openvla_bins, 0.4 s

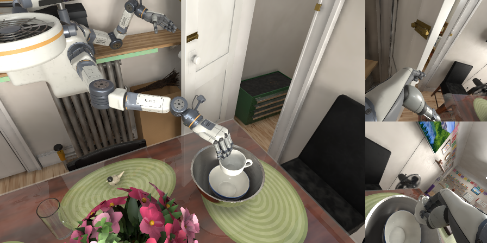R 145 105 817, 38 84 38, 73 -2 -68, 0, tips 21 44 121, 20 56 124, 4 48 124, -12 49 121, -26 50 109. L -92 -492 1283, 46 87 -18, -82 34 -47, 96, tips 15 12 123, 21 -106 124, 4 -106 125, -13 -107 122, -28 -104 102. Camera 807, 0 -76 -65

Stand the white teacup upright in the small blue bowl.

128 149 146 124 119 131 0 128 128 128 128 128 128 128 128 128 128 128 128 128 128 128 128 128 128 128 128 128 255 128 128 128 128 128 128 128 128 128 128 128 128 128 128 128
